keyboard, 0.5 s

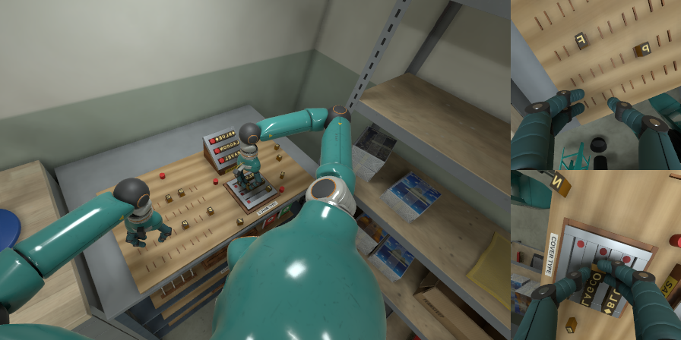R 73 738 572, 9 99 -12, -84 14 52, 12, tips 0 -16 145, 12 10 145, -12 17 147. L -213 706 312, 0 100 0, 99 0 16, 32, tips 0 25 146, 12 -24 146, -12 -24 147. Base. Camera 1657, 10 75 66, 99 -14 0

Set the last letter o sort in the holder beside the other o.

R> d2 f8 w2 q1 x12 L> x1
